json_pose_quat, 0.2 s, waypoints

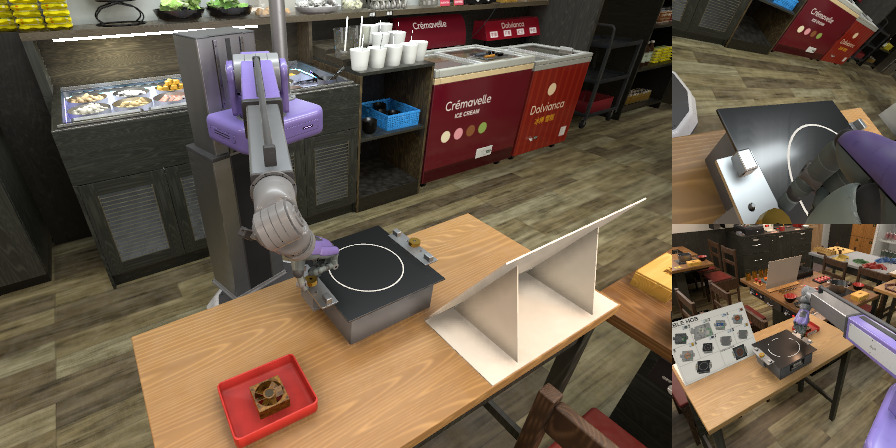R 647 -333 115, 0 0 -100, -27 96 0, 18, tips 15 22 122, 15 73 123, 7 36 86, -8 32 78, -18 32 70. Base. Camera 1140 -759 668, -59 60 -54, 71 70 0
{"arm": {"position": [0.647, -0.333, 0.115], "rotation": [0.001, -0.137, 0.991, 0.000], "gripper": 0.018, "thumb": [0.015, 0.022, 0.122], "index": [0.015, 0.073, 0.123], "middle": [0.007, 0.036, 0.086], "ring": [-0.008, 0.032, 0.078], "little": [-0.018, 0.032, 0.070]}, "base": [0.000, 0.000, 0.000]}

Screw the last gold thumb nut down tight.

{"arm": {"position": [0.647, -0.333, 0.116], "rotation": [0.000, -0.125, 0.992, 0.001], "gripper": 0.010, "thumb": [0.015, 0.028, 0.122], "index": [0.015, 0.067, 0.123], "middle": [0.007, 0.036, 0.087], "ring": [-0.009, 0.031, 0.076], "little": [-0.018, 0.033, 0.070]}}
